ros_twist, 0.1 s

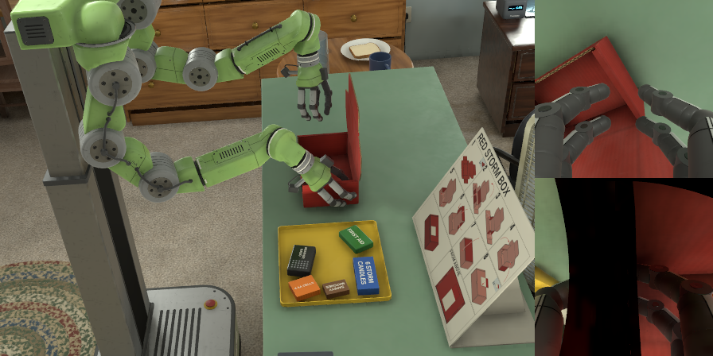R 594 -104 27, 68 0 -73, 0 100 0, 8, tips 18 -13 143, 18 11 143, -18 11 143, -18 -11 143. L 536 141 138, 11 -15 -98, 50 86 -7, 26, tips 18 21 147, 18 -22 147, -18 -21 146, -18 21 147. Base. Camera 452 -1561 1172, -4 81 -59, 100 -1 -8

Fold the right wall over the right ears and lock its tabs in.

right_twist: {linear: {x: 0.000, y: 0.000, z: 0.007}, angular: {x: 0.02, y: 0.07, z: 0.01}}
right_gripper: {position: 0.014}
right_thumb: {thumb_x: 0.000, thumb_y: -0.041, thumb_z: 0.011}
right_index: {index_x: 0.000, index_y: 0.053, index_z: 0.013}
right_middle: {middle_x: 0.000, middle_y: 0.057, middle_z: 0.016}
right_ring: {ring_x: 0.000, ring_y: -0.054, ring_z: 0.015}
left_twist: {linear: {x: 0.003, y: -0.001, z: -0.002}, angular: {x: 0.00, y: 0.00, z: 0.00}}
left_gripper: {position: 0.026}
left_thumb: {thumb_x: 0.000, thumb_y: 0.000, thumb_z: 0.000}
left_index: {index_x: 0.000, index_y: 0.000, index_z: 0.000}
left_middle: {middle_x: 0.000, middle_y: 0.000, middle_z: 0.000}
left_ring: {ring_x: 0.000, ring_y: 0.000, ring_z: 0.000}
cmd_vel: {linear: {x: 0.000, y: 0.000}, angular: {z: 0.00}}
